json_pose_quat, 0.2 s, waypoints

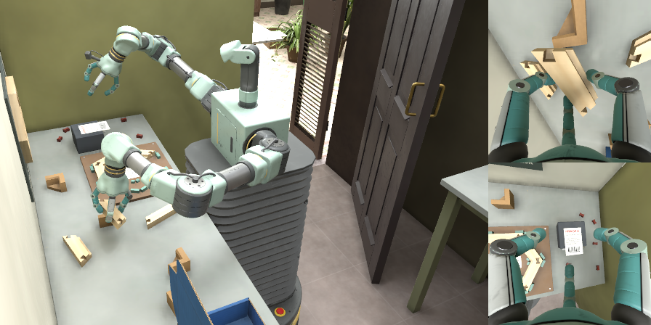R 459 -413 280, 53 -25 -81, -49 -87 -6, 83, tips 0 -49 147, 43 25 146, -43 24 146. L 546 111 97, 20 -4 -98, -94 -28 -18, 47, tips 0 37 147, 24 -16 145, -23 -16 145. Base. Camera 703 1248 1013, -40 -74 -55, -89 45 5
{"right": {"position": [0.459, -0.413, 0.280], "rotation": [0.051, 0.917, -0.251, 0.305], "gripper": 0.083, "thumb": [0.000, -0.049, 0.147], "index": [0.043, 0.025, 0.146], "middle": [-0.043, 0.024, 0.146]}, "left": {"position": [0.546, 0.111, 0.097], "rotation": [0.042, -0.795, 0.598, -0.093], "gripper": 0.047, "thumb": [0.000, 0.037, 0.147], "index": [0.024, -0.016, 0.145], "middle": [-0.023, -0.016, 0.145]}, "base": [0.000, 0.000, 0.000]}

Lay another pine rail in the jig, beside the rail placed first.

{"right": {"position": [0.460, -0.413, 0.279], "index": [0.043, 0.024, 0.147], "middle": [-0.042, 0.024, 0.146]}, "left": {"position": [0.534, 0.079, 0.109], "rotation": [0.052, -0.820, 0.544, -0.173], "gripper": 0.032, "thumb": [0.000, 0.026, 0.144], "index": [0.019, -0.011, 0.144], "middle": [-0.018, -0.011, 0.143]}}
